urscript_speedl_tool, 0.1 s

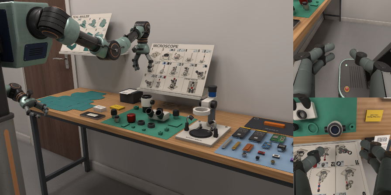R -30 271 1602, -2 100 3, -80 -3 61, 72, tips 0 -45 145, 12 44 146, -12 44 146. L -575 466 1393, 77 47 -44, -49 0 -87, 30, tips 0 24 145, 12 -23 146, -12 -23 146. Base. Camera 532, -1 27 96, 100 3 0

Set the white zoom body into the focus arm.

speedl(in_tool([0.000, 0.004, 0.007, 0.00, 0.00, 0.00]), a=5) # right
rq_move(110) # right
set_thumb([0.000, 0.000, 0.000]) # right
set_index([0.000, 0.000, 0.000]) # right
set_middle([0.000, 0.000, 0.000]) # right
speedl(in_tool([-0.003, -0.001, -0.004, 0.00, 0.00, 0.00]), a=5) # left
rq_move(194) # left
set_thumb([0.000, 0.000, 0.000]) # left
set_index([0.000, 0.000, 0.000]) # left
set_middle([0.000, 0.000, 0.000]) # left
set_base([0.000, 0.000, 0.00])
